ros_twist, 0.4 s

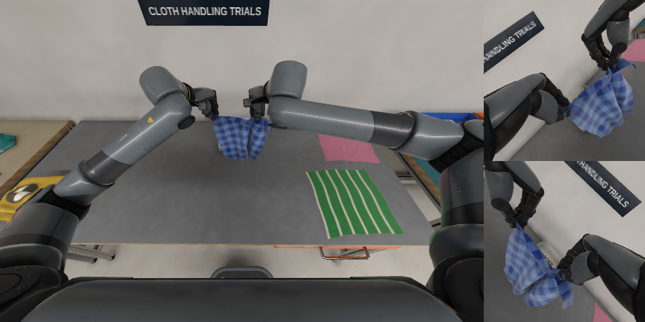R 600 -47 1116, 16 5 -99, 95 27 17, 0, tips 15 38 124, 24 50 125, 6 51 126, -13 48 121. L 599 97 1113, 18 -16 -97, -92 32 -22, 0, tips 16 -41 123, 24 -50 125, 6 -46 124, -13 -47 121. Base. Head 0 52. Camera 125 -1 1462, 62 0 -79, 0 -100 0

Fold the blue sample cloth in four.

right_twist: {linear: {x: 0.001, y: 0.000, z: 0.000}, angular: {x: 0.00, y: 0.00, z: 0.00}}
right_gripper: {position: 0.000}
right_thumb: {thumb_x: 0.000, thumb_y: 0.000, thumb_z: 0.000}
right_index: {index_x: 0.000, index_y: 0.000, index_z: 0.000}
right_middle: {middle_x: 0.000, middle_y: 0.000, middle_z: 0.000}
right_ring: {ring_x: 0.000, ring_y: 0.000, ring_z: 0.000}
left_twist: {linear: {x: 0.002, y: -0.001, z: 0.003}, angular: {x: 0.00, y: 0.01, z: -0.01}}
left_gripper: {position: 0.000}
left_thumb: {thumb_x: 0.000, thumb_y: 0.000, thumb_z: 0.000}
left_index: {index_x: 0.000, index_y: 0.000, index_z: 0.000}
left_middle: {middle_x: 0.000, middle_y: 0.000, middle_z: 0.000}
left_ring: {ring_x: 0.000, ring_y: 0.000, ring_z: 0.000}
cmd_vel: {linear: {x: 0.000, y: 0.000}, angular: {z: 0.000}}
head: {pan: 0.00, tilt: 0.00}
